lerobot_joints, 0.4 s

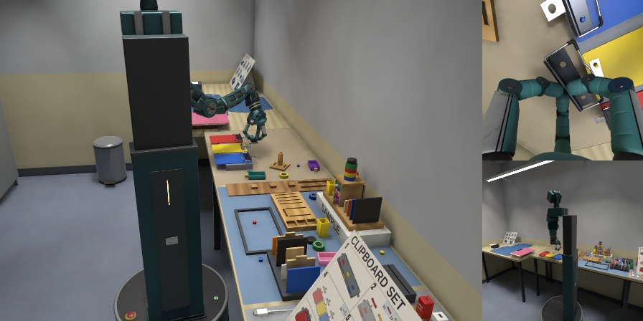R joints 63 42 61 -39 -101 -98, 254 -488 886, 2 2 -100, 89 45 3, 5, tips 0 -8 136, 13 8 136, -7 4 137. Torso joints 691. Base. Camera -1464 121 1569, 88 -27 -40, -29 -96 1
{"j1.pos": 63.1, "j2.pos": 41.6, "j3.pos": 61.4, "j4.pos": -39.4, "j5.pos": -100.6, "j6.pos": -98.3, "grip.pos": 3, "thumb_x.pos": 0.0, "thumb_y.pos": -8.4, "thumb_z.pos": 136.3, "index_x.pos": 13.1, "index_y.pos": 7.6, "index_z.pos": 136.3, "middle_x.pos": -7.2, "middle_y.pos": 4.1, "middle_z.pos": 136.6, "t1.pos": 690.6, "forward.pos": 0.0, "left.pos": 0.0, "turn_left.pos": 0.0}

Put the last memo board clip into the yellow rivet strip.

{"j1.pos": 57.1, "j2.pos": 42.0, "j3.pos": 54.4, "j4.pos": -40.4, "j5.pos": -101.3, "j6.pos": -86.8, "grip.pos": 0, "thumb_x.pos": 0.0, "thumb_y.pos": -5.3, "thumb_z.pos": 134.3, "index_x.pos": 8.1, "index_y.pos": 4.6, "index_z.pos": 133.3, "middle_x.pos": -1.4, "middle_y.pos": 1.2, "middle_z.pos": 131.8, "t1.pos": 690.6, "forward.pos": 0.0, "left.pos": 0.0, "turn_left.pos": 0.0}
